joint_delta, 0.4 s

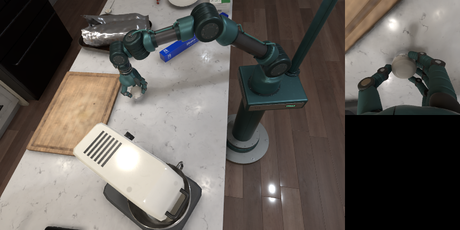R joints 80 45 61 2 75 142, 133 -693 973, -1 1 -100, -72 69 1, 53, tips 0 -34 143, 35 20 144, 12 37 147, -12 38 146, -35 22 145. Camera 781 -426 1790, -51 -8 -85, 1 99 -10

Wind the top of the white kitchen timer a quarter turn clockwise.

R503497504487496510502t500499500i500501500m500501500r500501500l500501500
